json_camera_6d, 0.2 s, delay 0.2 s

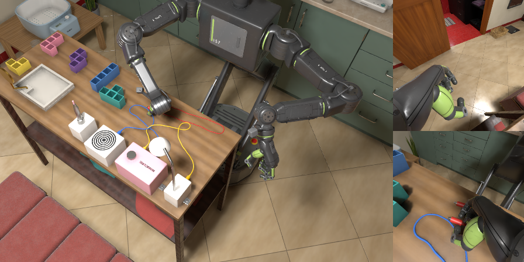R -201 -95 1598, -47 44 77, 40 -67 62, 9, tips 17 30 106, 18 64 107, 6 43 74, -10 40 66, -21 39 59. L 207 149 1266, -46 68 57, -71 -66 22, 21, tips 17 -22 106, 17 -72 107, 7 -43 75, -10 -40 66, -22 -39 59. Base. Camera 1277, 3 -56 -83
{"right": {"position": [-0.201, -0.095, 1.598], "rotation": [-0.790, -0.596, -0.140, 0.399, -0.675, 0.621], "gripper": 0.009, "thumb": [0.017, 0.030, 0.106], "index": [0.018, 0.064, 0.107], "middle": [0.006, 0.043, 0.074], "ring": [-0.010, 0.040, 0.066], "little": [-0.021, 0.039, 0.059]}, "left": {"position": [0.207, 0.149, 1.266], "rotation": [-0.529, 0.310, -0.790, -0.715, -0.665, 0.217], "gripper": 0.021, "thumb": [0.017, -0.022, 0.106], "index": [0.017, -0.072, 0.107], "middle": [0.007, -0.043, 0.075], "ring": [-0.010, -0.040, 0.066], "little": [-0.022, -0.039, 0.059]}, "base": [0.000, 0.000, 0.000]}

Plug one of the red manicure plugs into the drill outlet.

{"right": {"position": [-0.201, -0.094, 1.600], "rotation": [-0.791, -0.596, -0.140, 0.397, -0.674, 0.623], "gripper": 0.010, "thumb": [0.017, 0.029, 0.106], "index": [0.017, 0.065, 0.108], "middle": [0.006, 0.044, 0.074], "ring": [-0.010, 0.040, 0.066], "little": [-0.021, 0.039, 0.059]}, "left": {"position": [0.207, 0.149, 1.266], "rotation": [-0.529, 0.310, -0.790, -0.715, -0.665, 0.218], "gripper": 0.021, "thumb": [0.016, -0.021, 0.107], "index": [0.017, -0.073, 0.107], "middle": [0.007, -0.043, 0.075], "ring": [-0.010, -0.040, 0.065], "little": [-0.021, -0.039, 0.060]}, "base": [0.000, 0.000, 0.000]}
